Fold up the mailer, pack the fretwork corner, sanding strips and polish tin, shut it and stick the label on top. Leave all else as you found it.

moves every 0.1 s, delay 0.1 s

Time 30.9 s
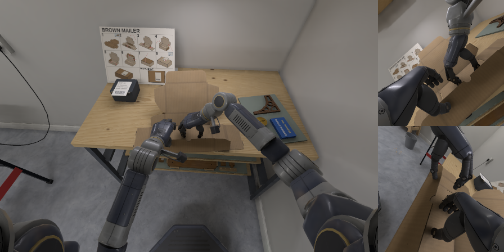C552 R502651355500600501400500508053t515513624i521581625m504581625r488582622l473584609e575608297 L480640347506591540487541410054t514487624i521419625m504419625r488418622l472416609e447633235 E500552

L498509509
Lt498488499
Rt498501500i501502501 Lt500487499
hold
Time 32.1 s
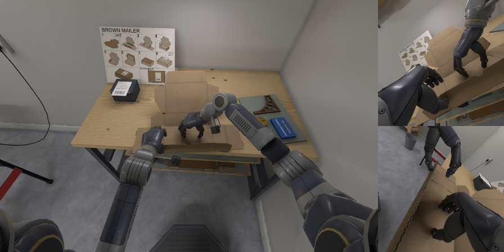C552 R502651355499600501400499508053t515512624i521580626m504581625r488582622l473584609e575608297 L471641336511592537506536407045t515478624i521419625m504419625r488418622l472416609e451631222 E500552

L468512507493499494500t500506500
Rt497502501 L474509515493499494500t500506500
L485505522494499495500
Ri500503500 L496501528496500495500
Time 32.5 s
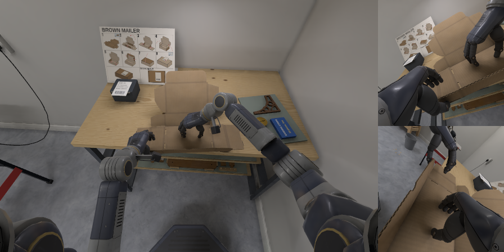C552 R502651355499600501400499508053t515512624i521580626m504581625r488582622l473584609e575608297 L458646337519594528511526404052t515486624i521419625m504419625r488418622l472416609e452631225 E500552

Rm500501500 L506499529497501495500t500500501
Rt497503500i500504500 L515498528497501495500
L523498523497501496500t501498501
L528498516496501498500
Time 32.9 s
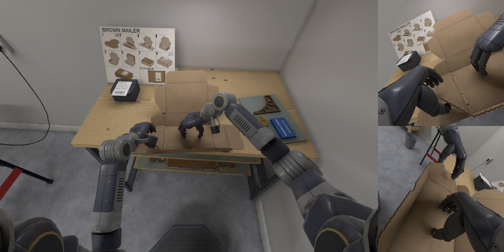C552 R502651355500600501400500508053t515512625i521580625m504581625r488582622l473584609e575608297 L460645348526594522512520403056t514489625i521419625m504419625r488418622l472416609e448633240 E500552

L531499508495501502500t501497500
L533501501494501505500t502497500
L530504494494501506500
L525506488495501506500t502499499
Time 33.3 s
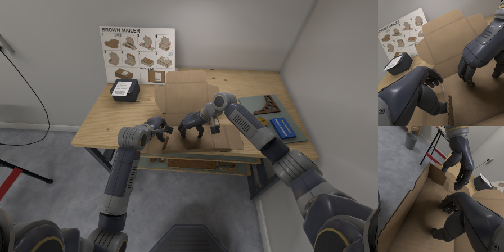C552 R502651355500600501400500508053t515513625i521581625m504581625r488582622l473584609e575608297 L473645352525596515510512401053t514487625i521419625m504419625r488418622l472416609e446633250 E500552

L521509484496501507500
L519510483496501507500
Rt497503499i500504500m500501501 L513507487497501505500t501502500
hold
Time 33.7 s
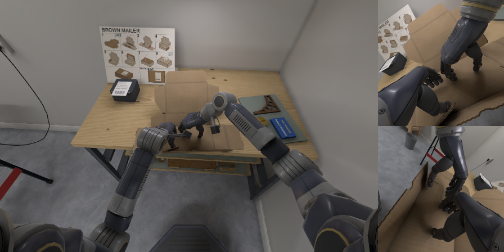C552 R502651355500600501400500508053t515513625i521581625m504581625r488582622l473584609e575608297 L483648345516598508508507401051t516485624i521419625m504419625r488418622l472416609e446633252 E500552

L497497503t500503500
Rt496503500 L489490510t501504501
L484482514t500504501
L484478513501500498500
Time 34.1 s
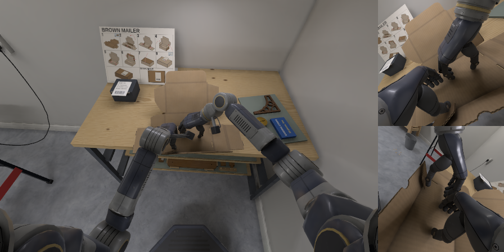C552 R502651355499600501400499508054t515513624i521581625m504581625r488582622l473584609e575608297 L482647346514599507507506400053t516486624i521419625m504419625r488418622l472416609e446633253 E500552

L486474508503499495500t499500500
Rt496503501 L488469502504499492500
L484477510499500493500
Ri500503501 L474494527491502496500
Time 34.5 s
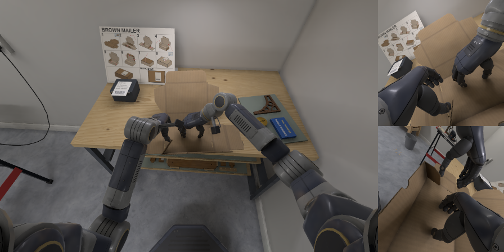C552 R502651355499600501400499508054t515513624i521581625m504581625r488582622l473584609e575608297 L476635349520597511508509401054t515488625i521419625m504419625r488418622l472416609e445632257 E500552

R501517499 L468504538486503499500
L466506541485504500500
Ri500502500 L467506540486504499500
L467506539486503499500
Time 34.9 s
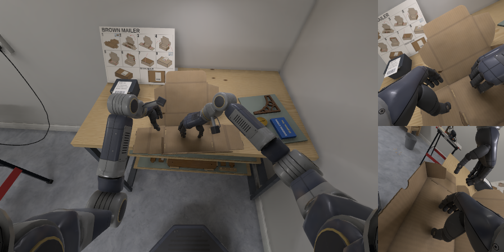C552 R502651355500600501400500508054t515512625i521581626m504581625r488582622l473584609e575608297 L464634361524597492504491400054t515488625i521419625m504419625r488418622l472416609e441625276 E500552

L472513534489502498500
L480524527494501494500
Ri500502500 L492528511
Rt496504500 L503525492501500502500
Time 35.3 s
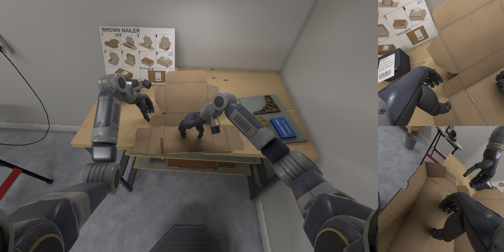C552 R502651355500600501400500508054t515512625i521581625m504580625r488582622l473584609e575608297 L452640375529593476499475403054t515488625i521419625m504419625r488418622l472416609e436614291 E500552

L508518478505499503500
L506508471510497499500
Ri500501500 L504502469514495495500
Rt496504499 L504500468515495493500
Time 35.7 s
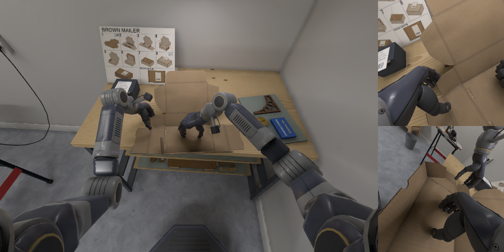C552 R502651355500600501400500508054t515512625i521582625m504581625r488582622l473584609e575608297 L453647368529594483501482402054t515488625i521419625m504419625r488418622l472416609e438623279 E500552

Rm500502501 L509500468514495493500i500501500
L516500470512495495500
Rt496505500 L525500476508497501500i500503500
Ri499501501 L531499484504499507500
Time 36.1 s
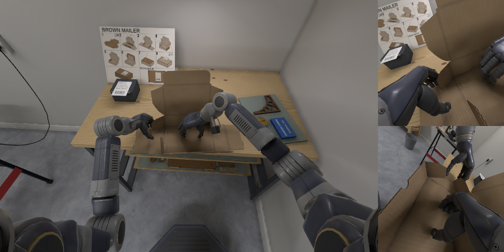C552 R502651355499600501400499508054t515512624i521581625m504581625r488582622l473584609e576608297 L458646355537593507509504400055t515488625i521417625m504419625r488418622l472416609e444632256 E500552

Ri499500501 L534501494501500511500
Rt496505500 L534504503498501512500
L530507511497501512500
L524509516496500511500
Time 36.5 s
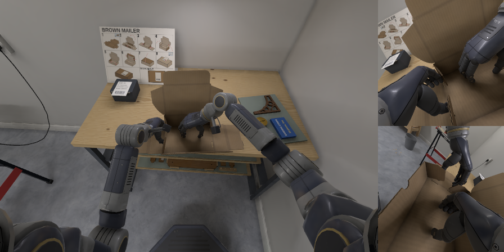C552 R502651355499600501400499508054t515512624i521582626m504581625r488582622l473584609e575608297 L471646352524597510508508401053t515488625i521420625m504419625r488418622l472416609e446633253 E500552

L519510518496500509500t501499500i501500500
L516511519496501508500e501491530
Ri500499500 L511508515497501506500i501499500
Li500499500
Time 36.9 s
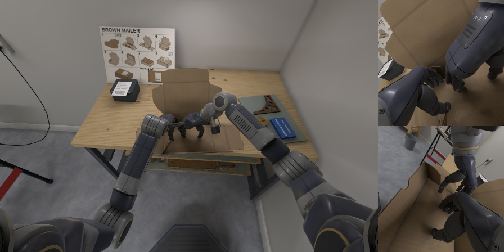C552 R502651355499600501400499508054t515512624i521582626m504581625r488582622l473584609e575608297 L480650359509600503507503400052t515487625i521421625m504420625r488418622l472416609e446630265 E500552

L497496498501502499500
Rt496505501 L490488490502504496500i499498500m500498501
Rt496506501 L487478488502507495500
L488472489501510497500m500500501
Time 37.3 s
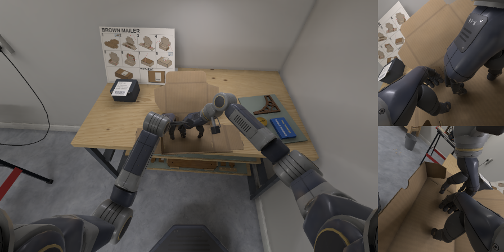C552 R501651355499600501400499508054t515512624i521582626m504581625r488582622l473584609e575608297 L479648358509599504504504400053t515487625i521420625m504419625r488418622l472416609e446630265 E500552

L492467493500512499500m500501500
Ri500498500 L496463496499513501500
Rt497505499 L498471499499511502500
L499488500
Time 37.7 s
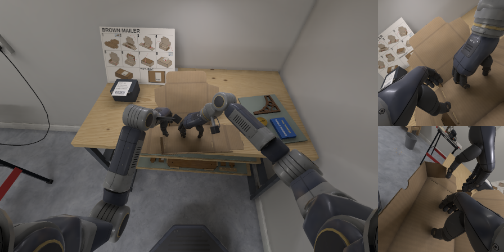C552 R502651355500600501400500508053t515513625i521581626m504581625r488582622l473584609e575608297 L476634354512599503487505401053t515487625i521419625m504419626r488418622l472416609e444629268 E500552

hold
Rm501503501 L500501501499500500500
Ri500498500
Rt496506500
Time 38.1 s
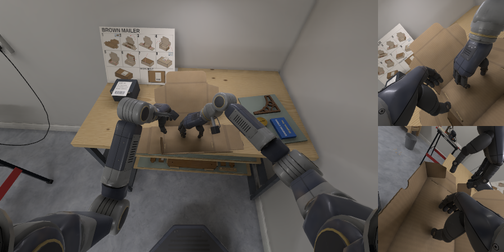C552 R502651355500600501400499508054t515512624i521581625m504581625r488582622l473584609e575608297 L475630354511599502482504402053t515487625i521419625m504419626r488418622l472416609e443628270 E500552

Rt496506500
Rm500503501 L494501497500498499500
L478502486500493498500
Ri499497500 L465503477500489496500
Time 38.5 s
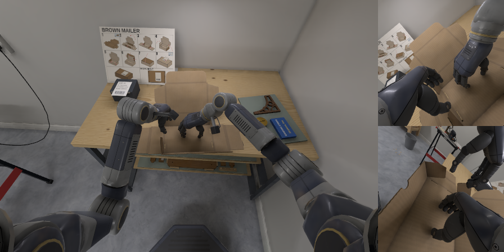C552 R502651355500600501400500508054t515512624i521582625m504581625r488582622l473584609e575608297 L475631353511599502483504401053t515487625i521419625m504419626r488418622l472416609e443628269 E500552

L460503474500487496500
L460503473499487496500
Rt497507500 L460504474499487496500
L461508475500488496500
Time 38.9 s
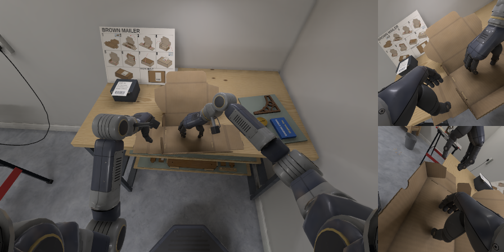C552 R502651355500600501400500508054t515512624i521581625m504581625r488582622l473584609e575608297 L459631342517598505502505400053t515487625i521419625m504419626r488418622l472416609e444632255 E500552

L462515476503489497500
Ri500496500 L463521476505490498500
L464525477506490499500
Rm500503501 L471530483506491499500
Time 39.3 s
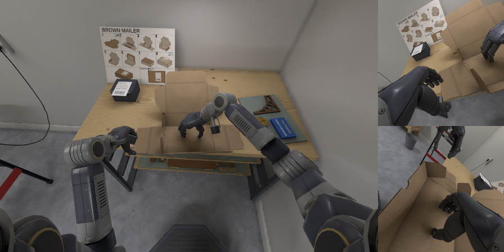C552 R502651355500600501400500508054t515512624i521581625m504581625r488582622l473584609e575608297 L443637330521597513519509402053t515487625i521419625m504419626r488418622l472416609e451633236 E500552

L484537496503493500500
Rt498507500 L496539504500495500500
L504534505
L509524503
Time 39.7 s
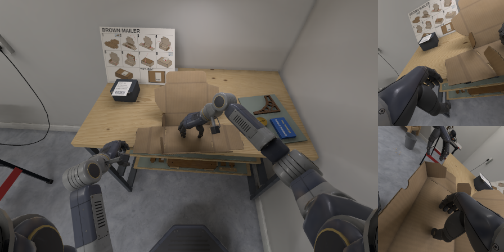C552 R502651355500600501400500508054t515512624i521581625m504581625r488582622l473584609e575608297 L435652327520596520530513406053t515487625i521419625m504419626r488418622l472416609e458631224 E500552

L511512502
Ri499495500 L510502501500501499500
L507495501500503497500
L505490502500505494500i502501500
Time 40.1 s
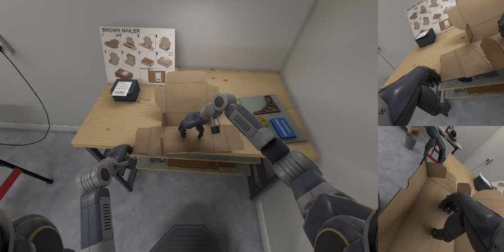C552 R502651355500600501400500508054t515512624i521581625m504581625r488582622l473584609e575608297 L438658327520596520530513406053t515487625i519418625m504419626r488418622l472416609e459630221 E500552

Ri500496500 L505487503501506492500
Rt499508500 L506487503501507491500
Rm500504501 L507487503501508489500
Rt499509499 L509485503501510488500i503501501
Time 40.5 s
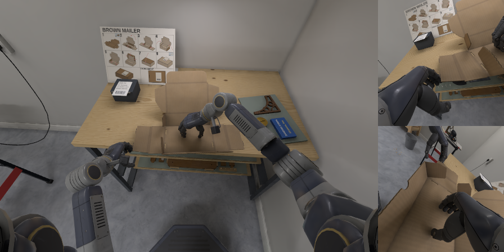C552 R502651355500600501400500508054t515512625i521581625m504580625r488582622l473584609e576608297 L439652327531593520526512404053t515487625i519419625m504419626r488418622l472416609e458631224 E500552

L511483503502513490500i503500501
L513482503503517494500i504501501
Rt500509500 L515482504504520499500i504501500
L517482505506522505500
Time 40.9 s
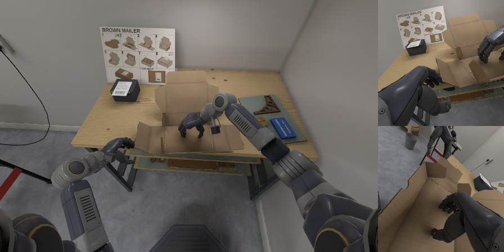C552 R502651355499600501400499508054t515512624i521581625m504581625r488582622l473584609e576608297 L442645328546587517512514402053t515487625i521419626m504419626r488418622l472416609e455632231 E500552

Rt500509500 L518484506509523510500
L519486508512524513500
L519487509514524513500i500499500
Ri500495500 L519488509514524511500
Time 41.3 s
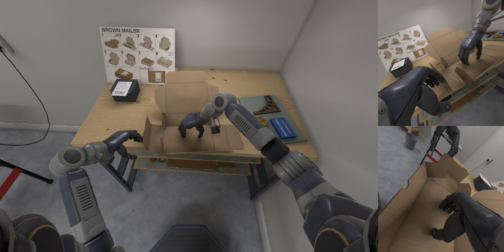C552 R502651355500600501400499507054t515512624i521581625m504581625r488582622l473584609e576608297 L449638330539591515476525406052t515487625i523421625m504419626r488418622l472416609e451633239 E500552

L518490511514525507500i500497500
L518492511512522504500i499496500
Rt500509500 L520495507505510503500i499495500
Rt500510500 L522496503500500503500
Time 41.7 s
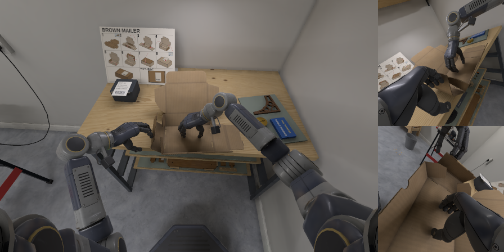C552 R502651355500600501400499507054t515512624i521581625m504581625r488582622l473584609e575608297 L456633334534592521442538428052t515487625i522422625m504419626r488418622l472416609e447633246 E500552

L524496502498497503500i499496500
L513498500497494501500
L488504496494487497500
Ri500494500m499502501 L468510493490481493500
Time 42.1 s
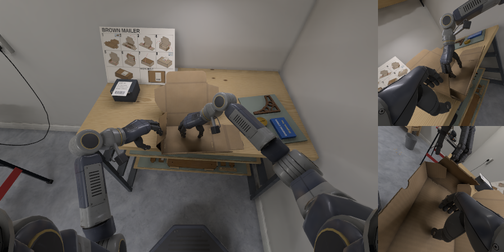C552 R502651355500600501400500507054t515513624i521582626m504582625r488582622l473584609e575608297 L464631335530593520443534425053t515487625i521419625m504419626r488418622l472416609e447633245 E500552

L462514492487477490500
L464518491486476487500
Ri500494499 L468521492486475484500i501500501
L475519494488478486500i501501501
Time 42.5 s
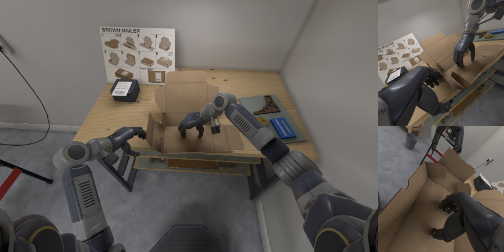C552 R502651355500600501400500507054t515512625i521581626m504581625r488582622l473584609e575608297 L450636330539591515476526406054t515487625i520417625m504419626r488418622l472416609e451633239 E500552

L487511498493488493500i500502500
Ri500501500 L496504501498497498500
Ri500504501
Ri500505501 L500500501
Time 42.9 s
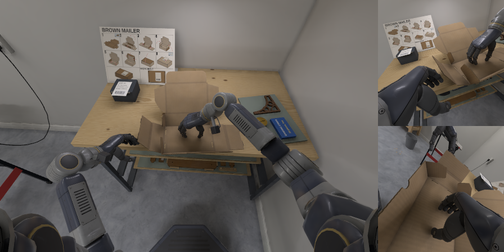C552 R502651355500600501400500507051t515513624i521576625m504582625r488582622l473584609e575608297 L444641328548586514498517401053t515487625i521419626m504419626r488418622l472416609e453633236 E500552

R500510499499500501500t500505500i500508501m499504502r500503500l500503500
R496491499499499502500i500509500m499504501
R493471499500499504500t501503500i500509500
R491455499501499505500t500496500i500502500m500501500e504487510
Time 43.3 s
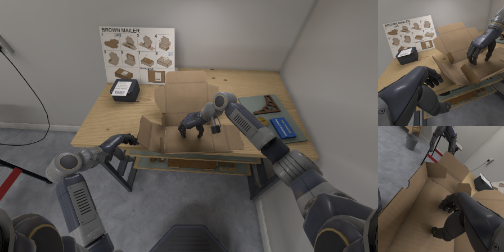C552 R501650354499600500400499506052t515517625i521583626m503585626r488584622l473586609e575608297 L444641327548587514498517401053t515487625i521419625m504419626r488418622l472416609e453633235 E500552

R488454497501498505500t500493500i500499500m501498499
R478463495500498506500i500498500
R467475495500499507500t500496500
R459486496500500507500i500499500
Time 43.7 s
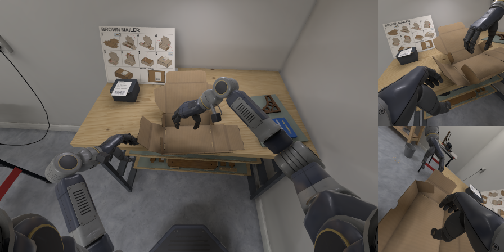C552 R495632353491600500400491504058t515512625i521585625m504584625r488584622l473587609e575603301 L444641327548587514498517402053t515487625i521419625m504419626r488418622l472416609e453633234 E500552

R455496497500501506500
R455507496e476498507
R462517496501500502500e479501504
R480528498501500504500e487510495
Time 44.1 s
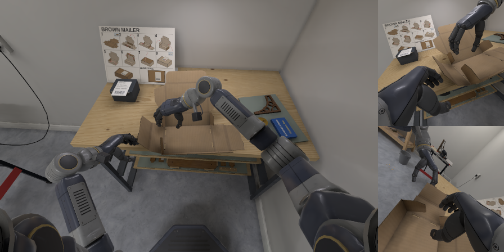C552 R476630351484599500401484504059t515510625i521584625m504584625r488584622l473587609e565602304 L444641327548587514498517401053t515487625i521419625m504419626r488418622l472416609e453633234 E500552

R495536499501500505500
R500536499501500504500
R499532499500500500500 L500503499499499500500
R497524499500500495500 L497510499499497499500
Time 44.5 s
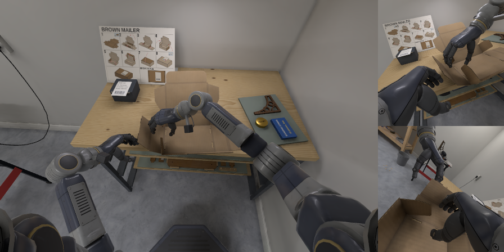C552 R470644351478598501402478504059t515510625i521584625m504584625r488584622l473587609e561608300 L444641327548587514498517401053t515487625i521419625m504419626r488418622l472416609e453633234 E500552

R496519499500500490500 L494515499498495498500
R495518499500500485500 L493517498498494498500
R497520499499500484500 L496514499499495499500
R500518499499500490500 L503503501500499503500
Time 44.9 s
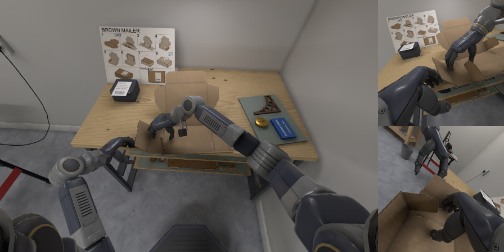C552 R468651352491600501400491504061t515508624i521584625m504584625r488584622l473587609e556605303 L442647327549586515505515401053t515487625i521419625m504419626r488418622l472416609e454633233 E500552

Rt500502500 L510494503501503506500i501501500
Rt499504500 L513490503501505507500
L511491502501504506500i501500500
Ri500501501 L506495501
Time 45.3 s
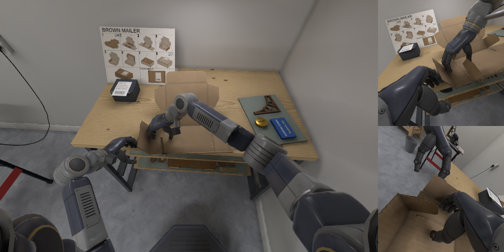C552 R467651352500600500400500504061t515507624i521583625m504583625r488584622l473587609e553602306 L444646328544589515502515401052t515487625i521420625m504419626r488418622l472416609e454633232 E500552

Rt499505501m500501501
Li501499500
hold
Rt499501501i499506500m499505501r500504500l500503500 L494500500
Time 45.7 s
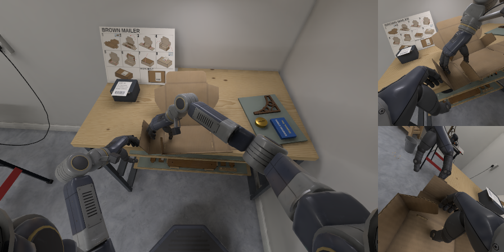C552 R467651352499600500400499504061t515508625i521583626m504584625r488584622l473587609e553602306 L446645328541590514500516401052t515487625i521420625m504419626r488418622l472416609e454633232 E500552

R503513498t499500500m499506500 L479500498i500498500
R503506498500500500500i499507500l500502500 L472493499500504502500
R503491499500502502500i500507499m500506500e510500500 L481474504500514507500
R504475499500503504500t499497500i500507499 L492458509499523511500
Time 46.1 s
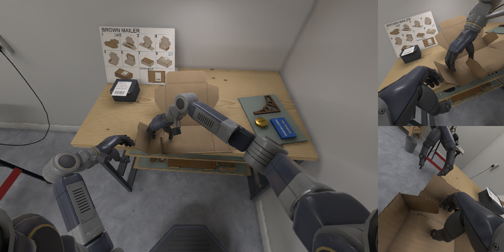C552 R468651351500600500400500504064t515510625i520588626m503589625r488588622l472590609e554602305 L438642327540591512495516401053t515487625i521419625m504419626r488418622l472416609e453633236 E500552

R504462499501503505500t500497499i500501499m501500500 L497451509499527513500e462491564
R505459497501503505500t501498500i500497500m500498500 L499458506499523511500i500501500
R504459497500503505500m500497500 L499477502499512506500
R511466497500507503500
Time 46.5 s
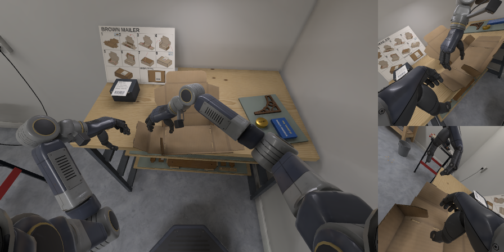C552 R469635350493600501401492509068t515506624i521589625m504589625r488588622l472590609e560601305 L435624330526596499460510409053t515487625i521419625m504419626r488418622l472416609e438631259 E500552

R529478496499520499500
R545489496498530496500 L509500502501503501500
R551494498497535495500e532509484 L529498508502509504500
R551497502495536495500e525506486 L545498514503514506500
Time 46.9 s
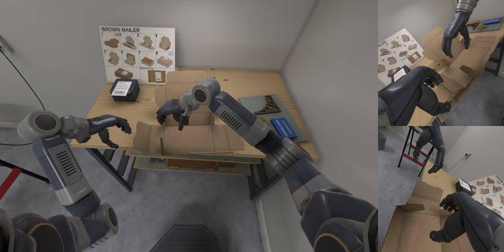C552 R483627350495600502409495541067t515506625i521588625m504588625r488588622l472590609e570603302 L438624331525597498455510411053t515487625i521419625m504419626r488418622l472416609e437630261 E500552

R550500508494537495500e517504489 L551498515503516507500
R548502512493538495500e511502493 L551498515503516508500
R547503513492538495500e507500497 L550498515504516507500
R547503513492537495500e505498499 L549498514504516507500
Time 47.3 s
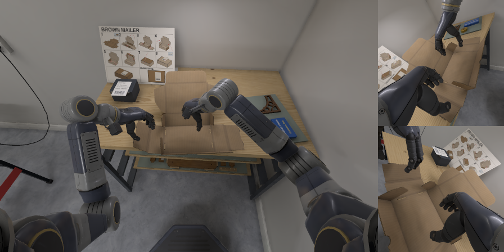C552 R504627354500600494445506584067t515506625i521588625m504588625r488588622l472590609e579605297 L459623339513599498434507425053t515487625i521419625m504419626r488418622l472416609e438628267 E500552

R548503513492537495500e503496502 L550499514504516507500
R541503511494532495500e502496503 L549504513503514506500
R522502505497517497500 L544515511502509504500
L536526508502505502500
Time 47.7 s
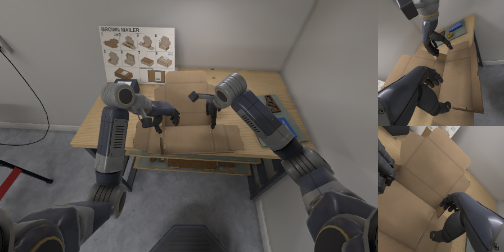C552 R522628359501599484492516598067t515506625i521588625m504588625r488588622l472590609e580604296 L480625346502600500419502442053t515487625i521419625m504419626r488418622l472416609e441624277 E500552

R500500499499500499500 L525535505
L514541502
L505543500
L500539499
